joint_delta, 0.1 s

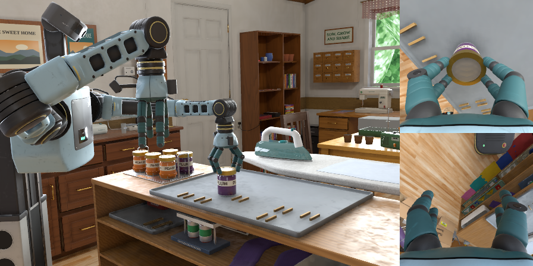R joints 130 76 -99 114 -68 113 132, 368 -331 315, 0 0 -100, 0 100 0, 112, tips 19 -66 131, 19 66 131, -19 66 131, -19 -66 131. L joints 81 41 -81 79 83 -91 -120, 555 226 105, 0 -1 -100, 93 38 0, 55, tips 20 35 130, 19 -36 131, -19 -35 131, -19 36 131. Torso joints 701. Base. Camera 473 -1216 445, -1 99 -14, 100 0 -4

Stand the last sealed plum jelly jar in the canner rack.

R500500500501500500500500t500500500i500500500m500500500r500500500 L506502503503503491507485t499473493i500543484m500542484r500458484 B500500500
